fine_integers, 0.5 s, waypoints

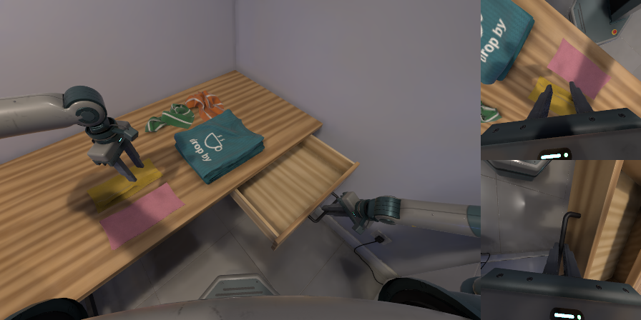R 439 -391 709, 39 29 -88, 70 53 48, 12. L 503 327 961, 0 1 -100, -99 16 0, 45. Base. Head -3 52. Camera 130 -3 1480, 61 -3 -79, -5 -100 0
43889,-39060,70907,12667,25449,6531,1168,50265,32674,96124,-20258,23921,58,4468,0,0,0,-500,9061

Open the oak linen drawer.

42643,-39983,70737,12791,25477,6406,0,50224,32676,96145,-20256,23920,57,4468,3,-2,0,-492,9054
